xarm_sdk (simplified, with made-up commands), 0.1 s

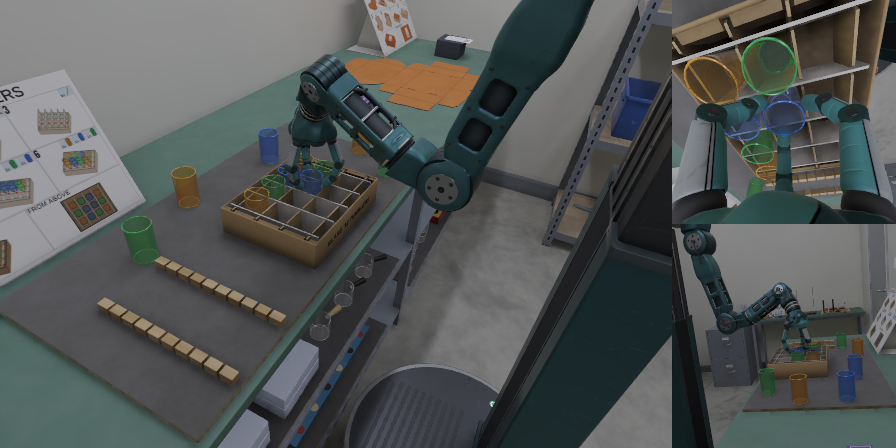R 449 -62 89, 0 1 -100, -70 71 0, 47, tips 0 -32 152, 28 16 153, -27 16 152. Base. Camera 57 622 569, 34 -72 -61, -88 -47 5
arm.set_servo_cartesian([449.3, -62.1, 89.2, 179.7, 0.6, -135.6])
arm.set_gripper_position(269)
arm.move_thumb(0.0, -31.7, 152.5)
arm.move_index(27.7, 16.0, 152.7)
arm.move_middle(-27.2, 15.7, 152.5)
base.move(0.0, 0.0, 0.0)

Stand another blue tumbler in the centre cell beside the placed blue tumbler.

arm.set_servo_cartesian([449.3, -62.1, 106.1, 179.7, 0.5, -135.6])
arm.set_gripper_position(276)
arm.move_thumb(0.0, -31.7, 151.5)
arm.move_index(27.7, 16.0, 151.7)
arm.move_middle(-27.1, 15.7, 151.5)
